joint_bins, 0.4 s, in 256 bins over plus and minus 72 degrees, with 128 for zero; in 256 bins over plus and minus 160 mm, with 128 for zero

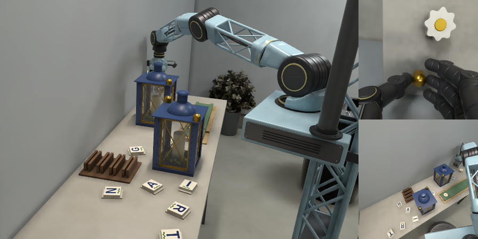R joints 19 75 -22 40 23 68 -147, 896 -412 48, 0 0 -100, -39 92 0, 22, tips 0 -22 176, 30 19 178, 0 23 178, -30 21 178. Torso joints 578. Camera -131 1209 651, 44 -81 -38, -87 -50 7

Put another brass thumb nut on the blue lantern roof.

128 127 128 129 128 128 128 11 128 131 127 128 127 127 128 125 127 128 126 127 128
